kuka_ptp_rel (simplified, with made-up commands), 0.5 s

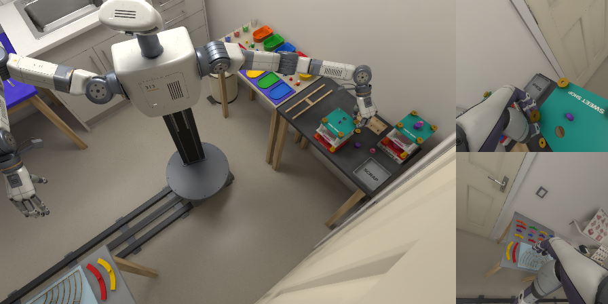R joints 41 123 -40 119 109 -46 8, 391 -487 405, 0 0 -100, 100 0 0, 96, tips 15 -12 123, 21 106 124, 4 106 125, -13 107 122, -28 104 102. L joints -9 63 40 52 80 -70 -53, 358 786 166, 1 1 -100, -100 -4 -1, 17, tips 15 -29 123, 24 -63 126, 6 -59 125, -10 -41 58, -21 -40 53. Torso joints 789. Base. Camera 891 60 1276, -46 9 -88, 30 95 -6

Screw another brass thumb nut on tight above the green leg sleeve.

R: PTP_REL {A1 -0.13, A2 -0.06, A3 0.15, A4 0.01, A5 -0.09, A6 -0.03, A7 0.14}
L: PTP_REL {A1 -5.75, A2 -2.99, A3 4.10, A4 8.84, A5 -7.44, A6 5.04, A7 17.75}
L: GRIP(21.8)
L: SET_thumb({thumb_x -1.5, thumb_y 10.2, thumb_z 1.9})
L: SET_index({index_x 1.4, index_y -11.0, index_z 2.2})
L: SET_middle({middle_x 0.1, middle_y -6.1, middle_z 1.1})
L: SET_ring({ring_x 0.1, ring_y 0.1, ring_z 1.2})
